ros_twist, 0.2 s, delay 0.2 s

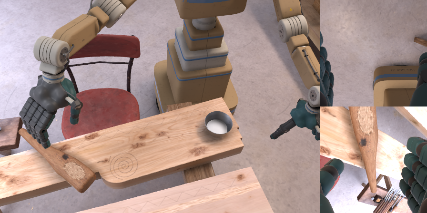R 664 -715 893, 28 -21 -94, 55 -77 33, 105, tips 0 -67 181, 43 64 183, 14 64 183, -14 64 183, -43 64 183. L 679 242 587, 0 0 -100, 0 -100 0, 156, tips 0 97 180, 43 -93 183, 14 -93 183, -14 -93 183, -43 -93 183. Camera 1226 -487 1699, -58 12 -81, 19 98 1

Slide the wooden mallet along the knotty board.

right_twist: {linear: {x: 0.002, y: 0.002, z: -0.077}, angular: {x: 0.00, y: 0.00, z: 0.00}}
right_gripper: {position: 0.106}
right_thumb: {thumb_x: 0.000, thumb_y: 0.000, thumb_z: 0.000}
right_index: {index_x: 0.000, index_y: 0.000, index_z: 0.000}
right_middle: {middle_x: 0.000, middle_y: 0.000, middle_z: 0.000}
right_ring: {ring_x: 0.000, ring_y: 0.000, ring_z: 0.000}
right_little: {little_x: 0.000, little_y: 0.000, little_z: 0.000}
left_twist: {linear: {x: 0.000, y: 0.000, z: -0.080}, angular: {x: 0.00, y: 0.00, z: 0.00}}
left_gripper: {position: 0.156}
left_thumb: {thumb_x: 0.000, thumb_y: 0.000, thumb_z: 0.000}
left_index: {index_x: 0.000, index_y: 0.000, index_z: 0.000}
left_middle: {middle_x: 0.000, middle_y: 0.000, middle_z: 0.000}
left_ring: {ring_x: 0.000, ring_y: 0.000, ring_z: 0.000}
left_little: {little_x: 0.000, little_y: 0.000, little_z: 0.000}
